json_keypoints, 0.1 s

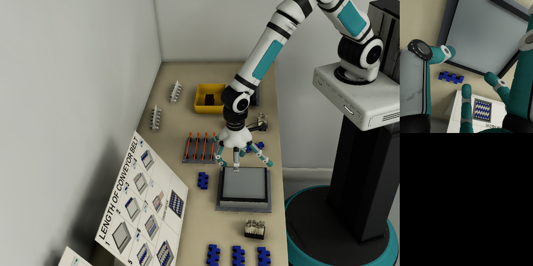R 570 111 114, 1 -1 -100, 82 57 0, 62, tips 0 -39 146, 112 -36 130, 23 31 147, -23 32 147, -113 -36 129. Base. Camera 942 1064 1056, -20 -75 -62, -95 31 -6
{"arm": {"points": [569.2, 111.7, 234.0, 536.2, 87.2, 114.0, 603.4, 134.3, 114.0], "thumb": [0.0, -39.3, 146.3], "index": [111.5, -36.1, 130.5], "middle": [22.8, 31.5, 146.5], "ring": [-22.7, 31.7, 146.8], "little": [-113.0, -36.3, 128.9]}, "base": [0.0, 0.0, 0.000]}

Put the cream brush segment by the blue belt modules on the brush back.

{"arm": {"points": [578.1, 166.1, 233.8, 547.2, 138.7, 113.9, 608.8, 193.1, 113.8], "thumb": [0.0, -39.6, 146.1], "index": [113.1, -36.5, 128.9], "middle": [23.4, 31.1, 146.5], "ring": [-22.7, 31.8, 146.8], "little": [-113.8, -36.7, 128.0]}, "base": [-0.1, 0.1, 0.000]}
